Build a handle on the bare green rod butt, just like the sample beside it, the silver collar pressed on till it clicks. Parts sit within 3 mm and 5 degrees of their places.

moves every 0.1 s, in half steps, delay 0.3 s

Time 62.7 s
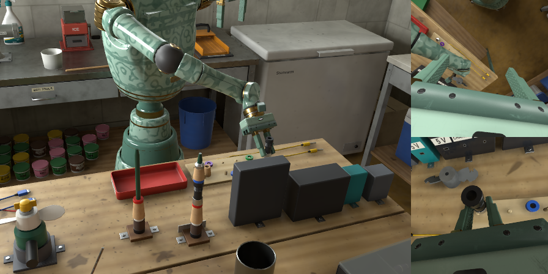C530 R564687554533570436412500453025e480619579 L530603619500600500564500577110e554558687

R424446437500522500500e446462460
R424448437500522502500e446466464
R422446437500522502500e444466468
R422446437500522500500e444466472
R424444437500520500500e445468476
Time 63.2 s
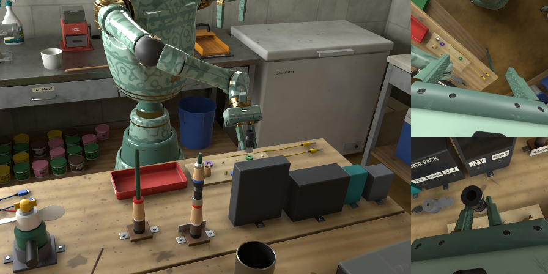C530 R545674538521570432405500470025e466609566 L530603619500600500564500577110e554558687

R424448439500520500500
R424448439500520500500
R426446437500522500500
R426446439500522502500
R424448439500520502500
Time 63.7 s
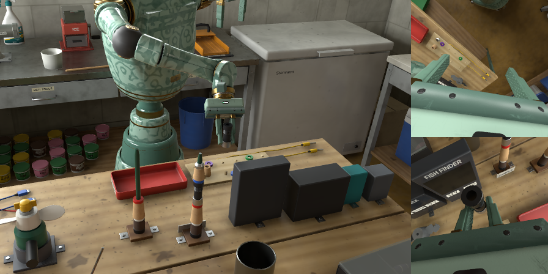C530 R525660522508570429401499488025e451601559 L530603619500600500564500577110e554558687

R424448439500520500500
R422450437500522500500
R424452437498522500500
R422458437498520502500e468486498
R420460435500520500500e468484500
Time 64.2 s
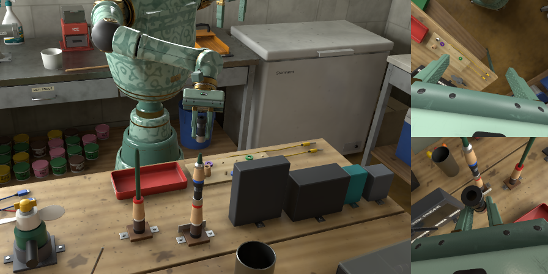C530 R506647505495570429400499507025e438596556 L530603619500600500564500577110e554558687

R418466435500522500500
R418472435498522500500
R422484437498520500500
R426490439500518500500
R445496456500514502500
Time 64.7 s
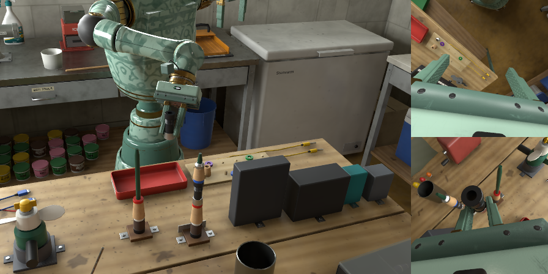C530 R485636488481570431403499526025e429592556 L530603619500600500564500577110e554558687

R466500474498508502500
R487500489
hold
R498498500
hold
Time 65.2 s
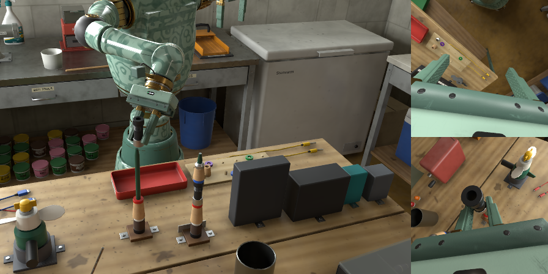C530 R469634475471570434408499539025e427594555 L530603619500600500564500577110e554558687

R500500502
R500510502
R500524502
R500538502
R500552502
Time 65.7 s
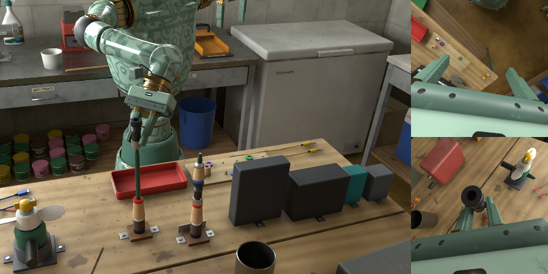C530 R469634474471569434408499539025e427594555 L530603619500600500564500577110e554558687

R498570500
R498586500e512528497
R500596502e514532499
R500596502e516536501
R500590500500500498500
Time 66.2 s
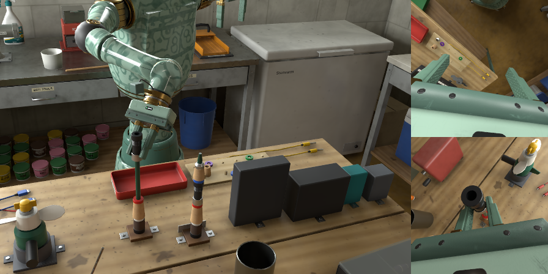C530 R469646474471569434408499539025e428599555 L530603619500600500564500577110e554558687

R500576500
R500552502
R500530502500500500514
R500514502
hold
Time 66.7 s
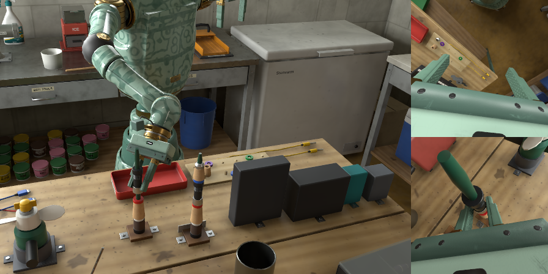C530 R469670474472570434408499539025e432608555 L530603619500600500564500577110e554558687

hold
hold
hold
R503492512
R510486527
R523478550
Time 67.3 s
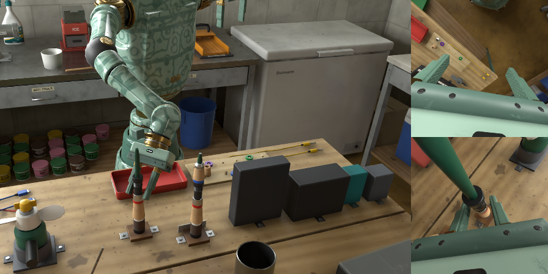C530 R469674474472570434408499539039e433610556 L530603619500600500564500577110e554558687

R536472570500496500500
R547478577500486500500e482478497
R557488574502476500500e486484499
R560502564502470500500e494492500
R559510556500466500500e498498500
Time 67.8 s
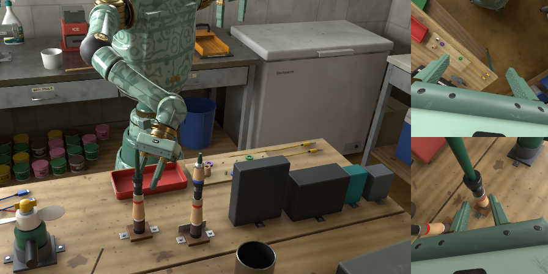C530 R473670483473570434407500538039e429607555 L530603619500600500564500577110e554558687

R557516552500464500500
R557518550500464500500
R557518550502464500500
R557520550502464500500
R557520550500464500500
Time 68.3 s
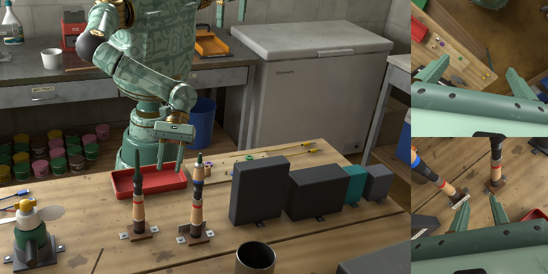C530 R488671500491570429401499512039e427605555 L530603619500600500564500577110e554558687

R557522548500464500500
R555522548500464500500
R555522548500464500500e512506501
R555524550500462498500e516506501
R555524550500464498500
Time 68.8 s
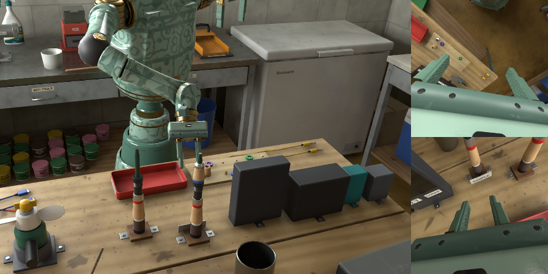C530 R503676513514570430402499479039e429607555 L530603619500600500564500577110e554558687

R555524550500464500500
R555526552500462500500
R555526550500464500500
R555526550500464500500
R555526550500464498500
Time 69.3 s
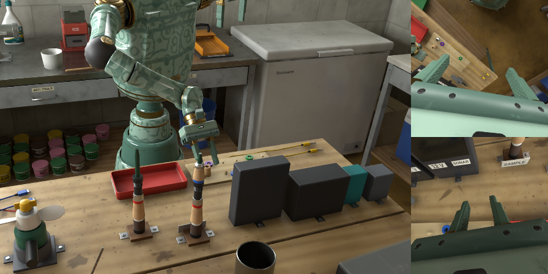C530 R518683526536570438414499449039e434610556 L530603619500600500564500577110e554558687

R553528548502464498500
R551532547502464500500
R545534543500468500500
R532534532500478500500
R517530519500488500500
